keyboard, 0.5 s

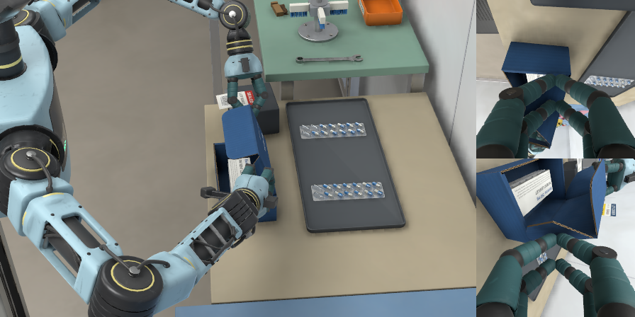R 13 1023 1178, 24 42 88, 11 -91 40, 0, tips 18 -5 131, 19 8 130, -19 6 130, -19 -7 130. L -9 1035 1438, 12 82 -56, 98 0 20, 0, tips 19 6 132, 19 -6 132, -19 -6 131, -19 7 131. Base. Camera 1961, -2 63 78, 100 3 0

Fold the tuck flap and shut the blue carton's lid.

R> a10 f8 w13 L> a10 f8 s15 ring 0 -1 0
